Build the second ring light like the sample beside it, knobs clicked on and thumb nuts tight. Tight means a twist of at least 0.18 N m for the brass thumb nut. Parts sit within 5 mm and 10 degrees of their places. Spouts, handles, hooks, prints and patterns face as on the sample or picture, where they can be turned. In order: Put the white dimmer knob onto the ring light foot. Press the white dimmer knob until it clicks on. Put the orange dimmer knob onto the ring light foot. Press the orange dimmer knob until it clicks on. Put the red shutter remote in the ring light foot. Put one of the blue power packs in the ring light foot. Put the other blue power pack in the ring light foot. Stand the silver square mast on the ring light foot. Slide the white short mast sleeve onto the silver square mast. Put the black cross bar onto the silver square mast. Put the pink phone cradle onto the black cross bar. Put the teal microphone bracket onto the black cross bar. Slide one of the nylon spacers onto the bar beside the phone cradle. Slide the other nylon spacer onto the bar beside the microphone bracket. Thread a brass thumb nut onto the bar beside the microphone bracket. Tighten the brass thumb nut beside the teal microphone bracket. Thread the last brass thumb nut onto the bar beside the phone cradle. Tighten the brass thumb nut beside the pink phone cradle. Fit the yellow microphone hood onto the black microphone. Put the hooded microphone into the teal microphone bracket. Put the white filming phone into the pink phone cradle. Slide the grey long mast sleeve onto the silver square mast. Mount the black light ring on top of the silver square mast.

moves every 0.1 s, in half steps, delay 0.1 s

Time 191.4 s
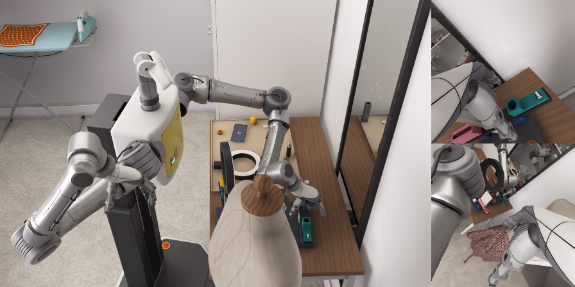C541 R429737460492597479588517545104t509490633i525612635m507613635r489613631e365749440 L574831526502600495400502500068t509507634i517393635m506453580r489457571e550765617

L498448516500494500500t502490500i500510500
L499426527500492500500t502490499i500510497e507458517
L502412543502490501500t502490495i500510493e507446528
L505410557502488501500t502490492i499510490e506444538
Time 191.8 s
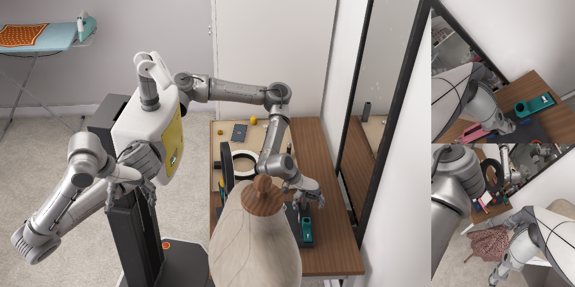C541 R429737460492597479588517545104t509490633i525612635m507613635r489613631e365749440 L574820530502600494400502495046t512493633i517408634m506453580r489457571e551757622

L507416570502486501500t503491490i500509491e502448556
L509428584502484501500t502491493i500504495e501452564
L511442595502484501500t502493496i501504498e495462575
L512452604502484501500t500499499i500504500e490468583
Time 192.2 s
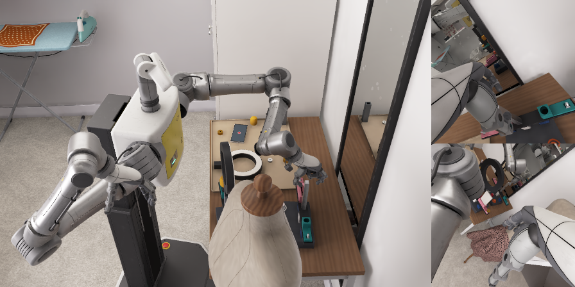C541 R429737460492597479588517545104t509490633i525612635m507613635r489613631e365749440 L576803545502600495401502485028t515480623i516418623m506453580r489457571e551748635

L510470610502484501500e484476588
L507480613501482503500t500501500
L505490612501482503500t500498500
L502496613504482501500t501497500
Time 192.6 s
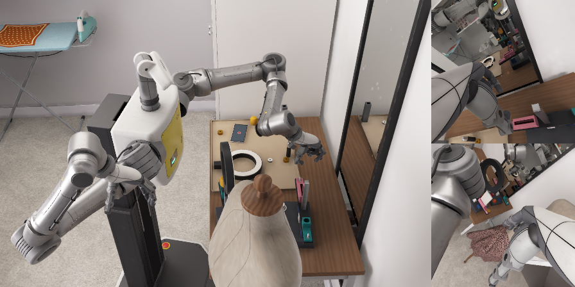C541 R429737460492597479588517545104t509490633i525612635m507613635r489613631e365750440 L578797567502600496404501473026t515480622i517422623m506453580r489457571e546744654

L498504614504482501500t500501500i500501500e466494584
L494510612502482501500t500496499i501506499m500500499r500500499e461494580
L493516610502480501500t500498500i500500501m501500500r500499500e459496581
L490520611502480501500i500498500m500500501e454498577
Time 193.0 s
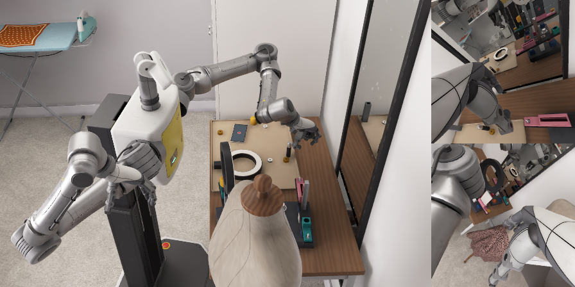C541 R429737460492597479588517545104t509490633i525612635m507613635r489613631e365750440 L578799590503600497408501461022t515477622i517425623m506453579r489457571e538743672

L489524609502482501500m500500501e450500576
L489526609502482501500e447502572
L487530608502480501500r500501500e446498564
L485532607502480501500
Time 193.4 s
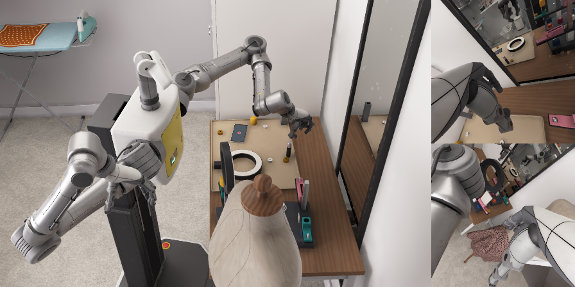C541 R429737460492597479588517545104t509490633i525612635m507613635r489613631e365749440 L576804613502600498414501448023t515477622i517422623m507453580r489456571e527743688

L485534603502482501500
L485534603502482501500
L482536604502482501500
L481538601502482501500
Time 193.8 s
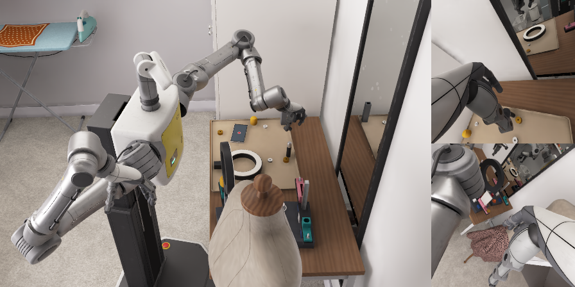C541 R429737460492597479588517545104t509490633i525612635m507613635r489613631e365749440 L573812635502600499422501437023t515477622i517422623m507453580r489457571e514742700

L479540601503482499500e444486539
L479542601503482499500
L477542600500482500500
L476544598500484500500
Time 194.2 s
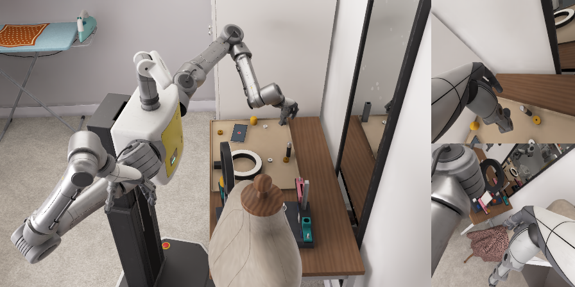C541 R429737461492597479588517545104t509490633i525612635m507613635r489613631e365749440 L569821656502600501431502428023t515477622i517422623m507453580r489457571e502740708

L474546597502484501500
L472548596502484501500
L471550594502486501500
L470550591501486498500
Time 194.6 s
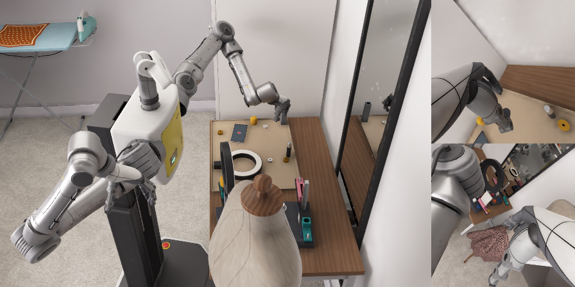C541 R429737461492597479588517545104t509490633i525612635m507613635r489613631e365749440 L564831677501600501440502420023t515477622i517422623m507453580r489457571e492738712

L467552588501486498500
L463556587501488498500
L463558587502488501500
L462560584502490501500
